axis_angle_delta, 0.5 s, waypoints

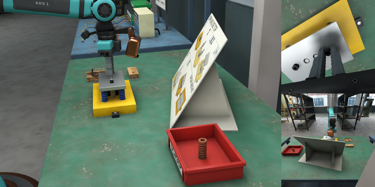R 566 -206 98, 0 0 -100, 63 78 0, 12. Camera 99 -1220 465, 46 80 -38, 85 -52 -6

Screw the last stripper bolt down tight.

position: -0.1 0.0 0.0; rotation: 0.00 0.00 -1.00 71.8; gripper: 0.0
